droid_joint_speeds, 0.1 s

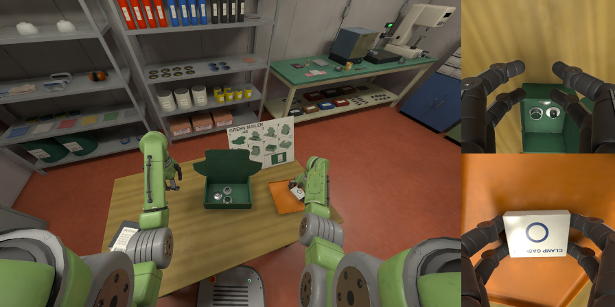R joints 22 4 49 36 146 107 -87, 519 -371 19, 0 0 -100, -85 -53 0, 64, tips 18 -42 147, 18 39 146, -18 39 146, -18 -41 147. L joints 10 -21 77 62 75 -165 -113, 463 263 200, 0 1 -100, 100 3 0, 29, tips 18 23 147, 18 -22 147, -18 -22 147, -18 22 146. Torso joints 794. Base. Camera 111 1 817, 65 1 -76, 2 -100 0

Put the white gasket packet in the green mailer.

[0.01, -0.03, 0.07, 0.01, -0.03, 0.07, -0.04, 0.61, 0.000, 0.000, 0.000, 0.000, 0.000, 0.000, 0.000, 0.000, 0.000, 0.000, 0.000, 0.000, 0.00, 0.00, 0.00, 0.00, 0.00, 0.00, 0.00, 0.77, 0.000, 0.000, 0.000, 0.000, 0.000, 0.000, 0.000, 0.000, 0.000, 0.000, 0.000, 0.000, 0.000, 0.000, 0.000, 0.00]
